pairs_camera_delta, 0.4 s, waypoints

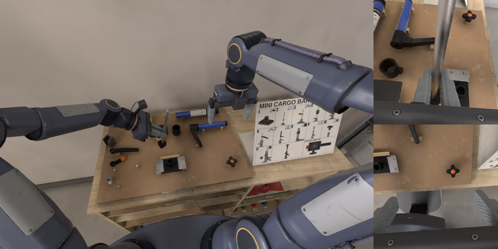R 136 -23 546, 0 65 76, 99 -13 11, 110. L -97 35 678, 73 33 60, 18 75 -64, 11. Base. Camera 724, 0 -65 -76

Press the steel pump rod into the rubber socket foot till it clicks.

R: position x=+0 y=+0 z=-1 rotation rx=+0.1 ry=-0.1 rz=+0.0 | L: position x=+10 y=+30 z=-19 rotation rx=+0.8 ry=+4.9 rz=-4.1 grip=-11 | base forward=+0 left=+0 turn_left=+0.0
